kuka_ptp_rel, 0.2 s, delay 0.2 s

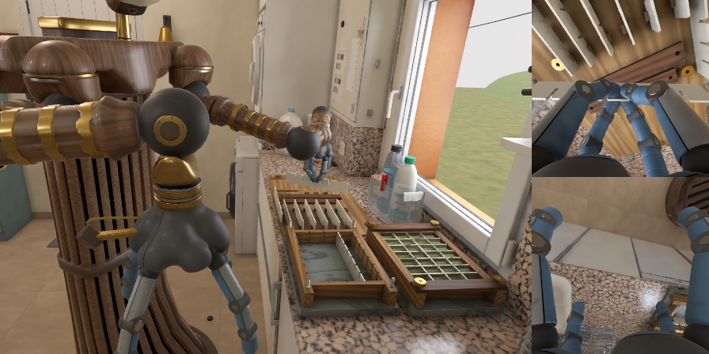R joints 74 95 -82 106 97 -96 -57, 616 -469 323, 0 0 -100, 0 100 0, 195, tips 0 -110 179, 109 0 179, 0 109 179, -109 0 179. L joints -7 78 92 113 -78 -93 -56, 449 639 145, 0 1 -100, -64 -77 -1, 6, tips 0 13 179, 13 1 178, -1 -13 179, -13 -1 179. Torso joints 432. Base. Camera 895 -788 697, -41 84 -35, 89 45 4

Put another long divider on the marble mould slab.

R: PTP_REL {A1 -0.01, A2 0.05, A3 0.05, A4 0.00, A5 0.05, A6 -0.04, A7 0.02}
L: PTP_REL {A1 -6.72, A2 -0.03, A3 0.09, A4 2.16, A5 -0.01, A6 -0.34, A7 -2.63}
L: GRIP(0.0)
